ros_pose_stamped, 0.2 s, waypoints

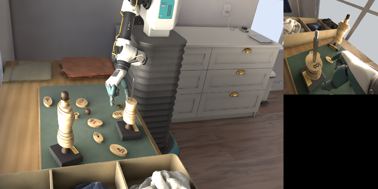R 539 -372 161, 27 16 -95, 51 -86 0, 59, tips 15 -3 124, 15 97 126, 6 44 74, -10 40 65, -21 39 58. Base. Camera 1643 -705 822, -82 32 -47, 31 95 11
pose: {position: {x: 0.5387, y: -0.3724, z: 0.1611}, orientation: {x: -0.952, y: -0.261, z: -0.155, w: 0.043}}
gripper: {position: 0.0586}
thumb: {thumb_x: 0.0151, thumb_y: -0.0035, thumb_z: 0.1243}
index: {index_x: 0.0153, index_y: 0.0967, index_z: 0.1256}
middle: {middle_x: 0.0062, middle_y: 0.0435, middle_z: 0.0736}
ring: {ring_x: -0.0098, ring_y: 0.0404, ring_z: 0.0648}
little: {little_x: -0.0213, little_y: 0.0389, little_z: 0.0585}
base: {forward: 0.0000, left: 0.0000, turn_left: 0.000}

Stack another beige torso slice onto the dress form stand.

pose: {position: {x: 0.5210, y: -0.4160, z: 0.1215}, orientation: {x: -0.938, y: -0.334, z: -0.083, w: 0.030}}
gripper: {position: 0.0592}
thumb: {thumb_x: 0.0152, thumb_y: -0.0043, thumb_z: 0.1245}
index: {index_x: 0.0151, index_y: 0.0975, index_z: 0.1257}
middle: {middle_x: 0.0062, middle_y: 0.0436, middle_z: 0.0737}
ring: {ring_x: -0.0099, ring_y: 0.0403, ring_z: 0.0652}
little: {little_x: -0.0212, little_y: 0.0388, little_z: 0.0595}
base: {forward: 0.0001, left: 0.0000, turn_left: 0.000}
